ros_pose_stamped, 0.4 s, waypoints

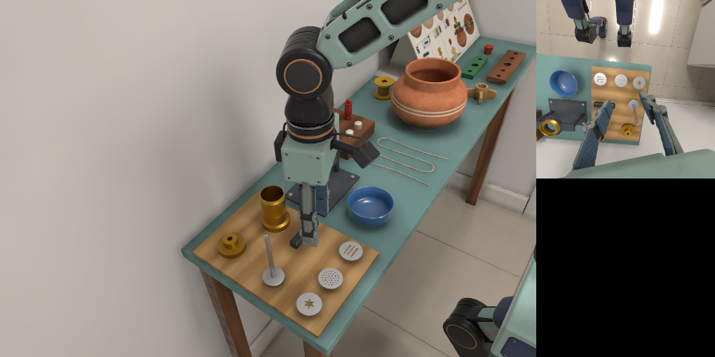R 398 170 203, -1 0 -100, -36 93 0, 60. Base. Camera 123 541 724, 52 -52 -67, -77 -63 -11
pose: {position: {x: 0.3976, y: 0.1697, z: 0.2034}, orientation: {x: 0.181, y: -0.983, z: 0.000, w: 0.003}}
gripper: {position: 0.0604}
base: {forward: 0.0000, left: 0.0000, turn_left: 0.000}

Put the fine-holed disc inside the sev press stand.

pose: {position: {x: 0.3844, y: 0.1498, z: 0.0632}, orientation: {x: 0.338, y: -0.941, z: 0.002, w: 0.001}}
